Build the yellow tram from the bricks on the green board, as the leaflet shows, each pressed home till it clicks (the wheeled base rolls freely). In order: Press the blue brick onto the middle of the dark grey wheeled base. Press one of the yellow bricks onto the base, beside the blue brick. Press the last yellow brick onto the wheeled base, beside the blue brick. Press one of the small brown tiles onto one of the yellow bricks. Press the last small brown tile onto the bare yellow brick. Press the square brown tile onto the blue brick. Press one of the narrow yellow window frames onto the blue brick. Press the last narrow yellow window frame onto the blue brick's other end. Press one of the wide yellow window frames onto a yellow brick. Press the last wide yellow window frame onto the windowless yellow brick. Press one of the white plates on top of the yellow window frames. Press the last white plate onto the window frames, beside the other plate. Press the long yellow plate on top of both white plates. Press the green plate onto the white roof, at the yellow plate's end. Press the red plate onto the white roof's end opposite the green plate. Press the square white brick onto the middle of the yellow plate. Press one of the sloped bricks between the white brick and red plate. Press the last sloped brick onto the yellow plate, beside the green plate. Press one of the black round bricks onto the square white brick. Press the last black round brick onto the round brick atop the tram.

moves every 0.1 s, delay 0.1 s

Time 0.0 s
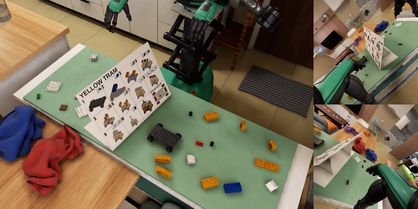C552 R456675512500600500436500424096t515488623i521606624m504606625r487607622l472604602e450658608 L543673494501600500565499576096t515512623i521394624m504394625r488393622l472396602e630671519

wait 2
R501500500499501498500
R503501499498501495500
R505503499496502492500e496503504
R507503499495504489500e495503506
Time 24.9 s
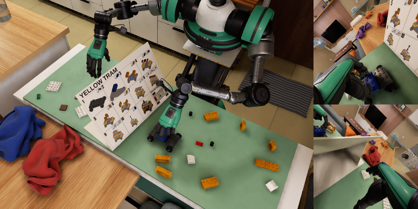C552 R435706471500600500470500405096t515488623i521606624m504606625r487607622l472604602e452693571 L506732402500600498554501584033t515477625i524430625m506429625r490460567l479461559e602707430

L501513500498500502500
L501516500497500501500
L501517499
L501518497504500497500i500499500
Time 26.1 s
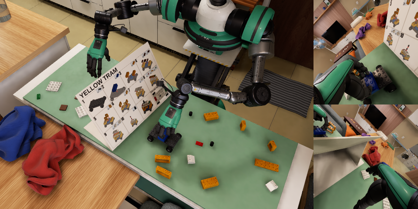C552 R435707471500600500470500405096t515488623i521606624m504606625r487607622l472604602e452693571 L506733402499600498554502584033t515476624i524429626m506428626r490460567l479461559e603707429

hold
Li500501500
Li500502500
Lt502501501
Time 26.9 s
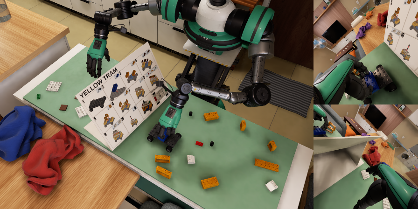C552 R435707471500600500470500405096t515488623i521606624m504606625r487607622l472604602e452693571 L506733402499600498554502584038t517480625i524427625m506426625r490460567l479461559e603707429

L501489499t498500500
L504487496500502500500m500501500
L509487490500504499500t499502500i500497501m500498500
L518492479499508497500t499508500i500491501m500492500
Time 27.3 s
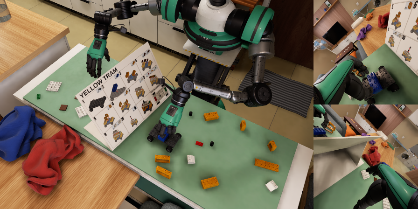C552 R435707471500600500470500405096t515488623i521606624m504606625r487607622l472604602e452693571 L508728400500600497556502582040t515481625i524426625m506426626r490460567l479461559e604705428

L526497469498512496500t500514500i500486500m500487500
L531501463497515496500t500515500i500485500m500485500
L533504461497516496500
L534505461496517496500e531489496
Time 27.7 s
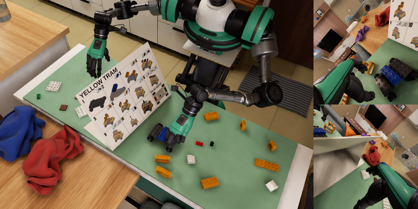C552 R435706471500600500470500405096t515488623i521606624m504606625r487607622l472604602e452693571 L521728385505600493572501569071t515496625i524410626m506410626r490460567l479461559e616702426

L534505461496517497500
L533505460496516497500
L533505460495516497500t500501500
L534505461495516497500
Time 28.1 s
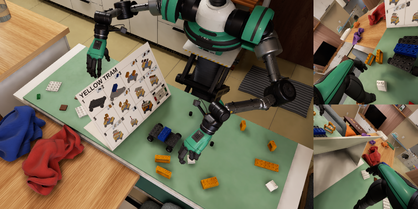C552 R435707471500600500470500405096t515488623i521606624m504606625r487607622l472604602e452693571 L535730367507599486587501549075t515498625i524409626m506408626r490460567l479461559e626698425

L533506462495516497500
L530510466495515498500
L525513471496513498500
L516515481497509498500
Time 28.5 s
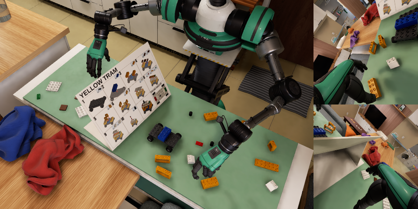C552 R435707471500600500470500405096t515488623i521606624m504606625r487607622l472604602e452693571 L549735352507597478596500529075t515499625i524409626m506408626r490460567l479461559e629696425

L507515492
L502510498499501500500
L500503500
hold
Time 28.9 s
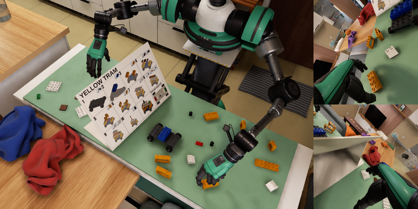C552 R435707471500600500470500405096t515488623i521606624m504606625r487607622l472604602e452693571 L550739350506597476597500525075t515499625i524409626m506408626r490460567l479461559e628697426

hold
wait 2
L501505501500501500500
L501510501500502500500
L500513500
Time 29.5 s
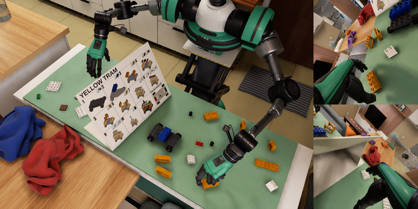C552 R435707471500600500470500405096t515488623i521606624m504606625r487607622l472604602e452693571 L551741350506597476597500524075t515499625i524409626m506408626r490460567l479461559e628698426

L500512500
L500511501
L500508501
L500504500
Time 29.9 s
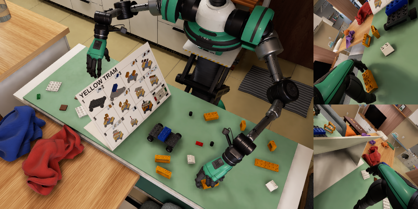C552 R435707471500600500470500405096t515488623i521606624m504606625r487607622l472604602e452693571 L550746350506597476597500523075t515499625i524409626m506408626r490460567l479461559e628700427

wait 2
Lt500498500m500503500
L500500500t500496500i500503500m500505500
hold
Lt500496500m500505500
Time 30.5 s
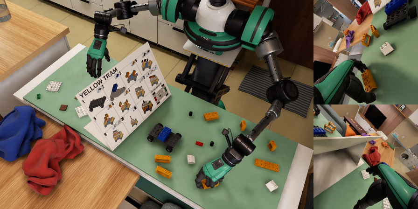C552 R435707471500600500470500405096t515488623i521606624m504606625r487607622l472604602e452693571 L550746350506597476597500524068t515495625i524411626m506413626r490460567l479461559e628700427

Lt500496500i500503500m500505500
Lm500505500
Lt500497500m500505500
Lt500501500i500503500m500500499
hold
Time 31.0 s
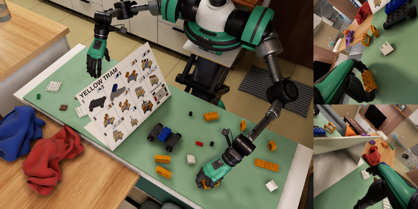C552 R435707471500600500470500405096t515488623i521606624m504606625r487607622l472604602e452693571 L550746350506597476597500524063t515493625i524414626m506417626r490460567l479461559e628700427

Li500503500
Li500503500
Lt500501500i500504500
hold
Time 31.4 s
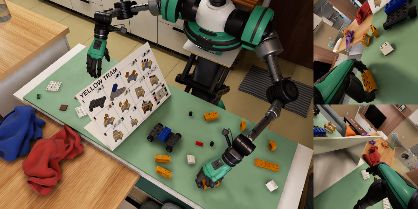C552 R435707471500600500470500405096t515488623i521606624m504606625r487607622l472604602e452693571 L550746350506597476597500524063t515494625i524417626m506416625r490460567l479461559e628700427

Lt500493500i499501499m500503500r500500499
Lt501478498i499507499m500509499r500500497l500500498
Lt502465495i499513498m500515497
Lt502466494i499517498m500516496r500500497l501500497
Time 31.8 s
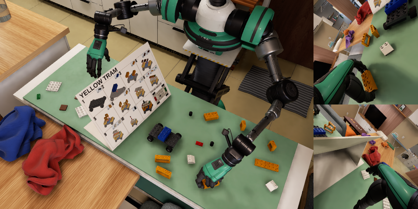C552 R435707471500600500470500405096t515488623i521606624m504606625r487607622l472604602e452693571 L550746350506597476597500524059t515491624i524417625m506418625r490460565l479461558e628700427

Lt502465493i499520497m499519496r500500497
Lr500500497l501499497
Lr500500497
Lt503464492r500500497l500500498
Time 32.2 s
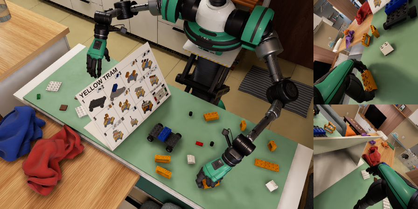C552 R435707471500600500470500405096t515488623i521606624m504606625r487607622l472604602e452693571 L550746350506597476597500524058t515491625i524418625m506418625r490460561l479460555e628700427

L500498500r500500497l500500498
L500495500
L500492500
L501490501i498519497r500499498l500499499
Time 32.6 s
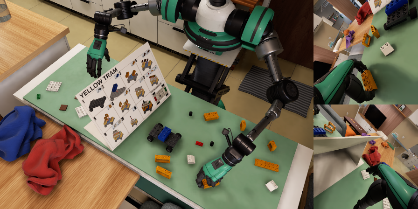C552 R435707471500600500470500405096t515488623i521606624m504606625r487607622l472604602e452693571 L550744350506597476597500524057t515491624i524418625m506418625r491460558l479460553e628699426

L501490501
L500490500
L499493500r499499499l500499499
hold
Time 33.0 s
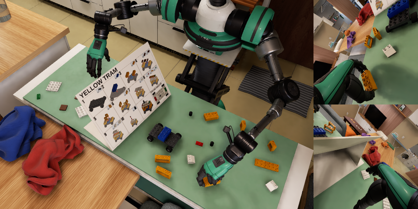C552 R435707471500600500470500405096t515488623i521606624m504606625r487607622l472604602e452693571 L550741350506597476597500524057t515491624i523418625m506418625r490459557l479459552e628698426

hold
Lr500498499
L500499501
L498493503500499500500
L494487508500497500500
L486485517500492499500
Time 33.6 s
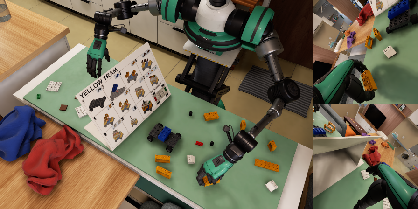C552 R435707471500600500470500405096t515488623i521606624m504606625r487607622l472604602e452693571 L550739351506597476597500525057t515491624i523418625m506418625r490457556l478458551e629698426

L480488526500487499500e503497500
L475490532500484499500
L474492534500483500500
L473494535500483500500
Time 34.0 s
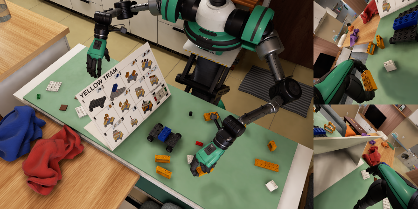C552 R435707471500600500470500405096t515488623i521606624m504606625r487607622l472604602e452693571 L541734363512597477590499543057t515491624i523418625m506418625r490457556l478458551e628698426

L472494535500483499500t501464492m500519495
L472493534501483499500
L473493534501483499500
L473494534500483499500
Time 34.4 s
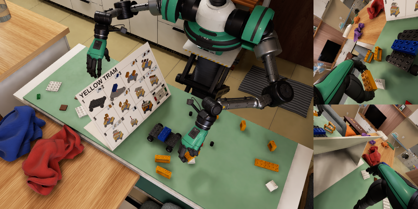C552 R435707471500600500470500405096t515488623i521606624m504606625r487607622l472604602e452693571 L529731377518597482576498564057t515491624i524418625m506418625r490457556l478458551e618701425

L473496534500484499500
L475500531501485500500
L479504526501487500500
L487509517500492499500
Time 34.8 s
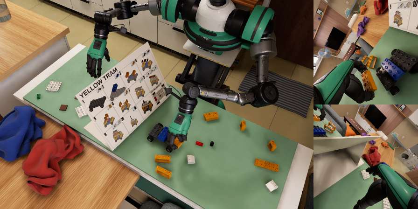C552 R435707471500600500470500405096t515488623i521606624m504606625r487607622l472604602e452693571 L518730392522597487559498580057t514491624i524418625m506418625r490457556l478458551e603703427

L494512508500496499500
L499509502t503464493
hold
L500500500
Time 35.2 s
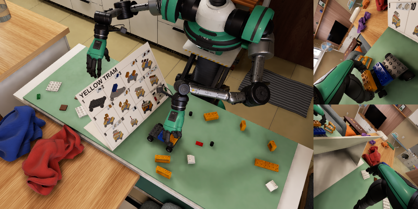C552 R435707471500600500470500405096t515488623i521606624m504606625r487607622l472604602e452693571 L516734395524596488554497584057t514491624i524418625m506418625r490457556l478458551e601704428

hold
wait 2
L500501501e501497498
L499503501
L498504500499500499500
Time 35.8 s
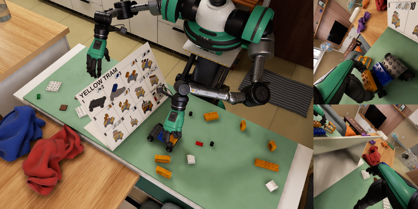C552 R435707471500600500470500405096t515488623i521606624m504606625r487607622l472604602e452693571 L516734395524596488555497584058t514491624i524418625m506418625r490457556l478458551e601704428

L498504500
L499503500
L500502500
L501501500
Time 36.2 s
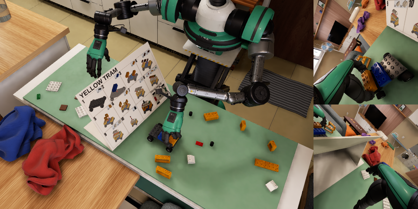C552 R435707471500600500470500405096t515488623i521606624m504606625r487607622l472604602e452693571 L515736395525596487555497584058t514491624i524418625m506418625r490457556l478458551e601704428

L501501500
L500502500
L500502500
L500502501t504464493
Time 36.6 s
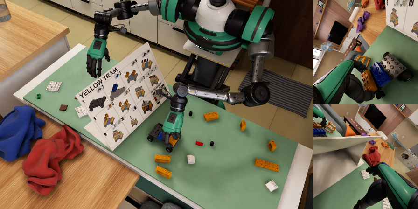C552 R435707471500600500470500405096t515488623i521606624m504606625r487607622l472604602e452693571 L515737395525596487555497584058t514491624i524418625m506418625r490457556l478458551e601705428

L500502501
hold
L500500500
hold
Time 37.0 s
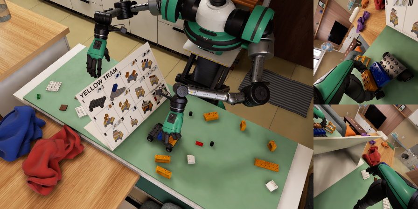C552 R435707471500600500470500405096t515488623i521606624m504606625r487607622l472604602e452693571 L515737395525596487555498584058t516491624i524418625m506419625r490457556l478458551e601705428

hold
hold
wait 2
L501501501
hold
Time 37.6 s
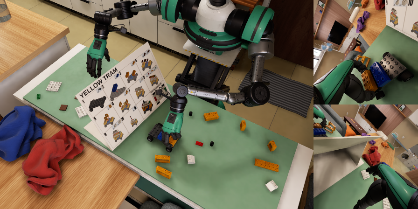C552 R435707471500600500470500405096t515488623i521606624m504606625r487607622l472604602e452693571 L515737395525596487555497584057t516491624i524418625m506419625r490457556l478458551e601705428

L502501501
L502501502
hold
L501501502
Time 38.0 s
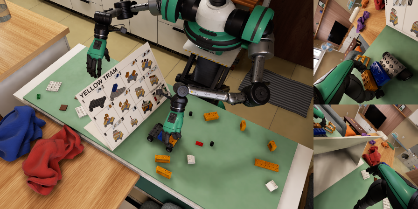C552 R435707471500600500470500405096t515488623i521606624m504606625r487607622l472604602e452693571 L515737395525596487555498584057t516491624i524418625m506419625r490457556l478458551e601705428

L501501501
L500501500
hold
hold
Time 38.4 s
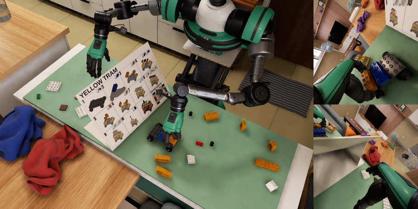C552 R435707471500600500470500405096t515488623i521606624m504606625r487607622l472604602e452693571 L515737395525596487555497584057t516491624i524418625m506419625r490457556l478458551e601705428

Lt501464493i499518498
hold
hold
L501499500
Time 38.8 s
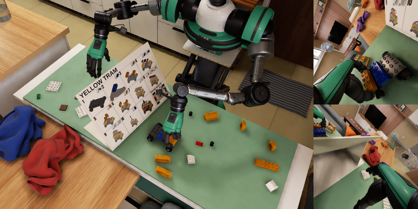C552 R435707471500600500470500405096t515488623i521606624m504606625r487607622l472604602e452693571 L515737395525596487555497584058t515491624i524418625m506419625r490457556l478458551e601705428

L501497500
L501496501
L501497501
L501501501
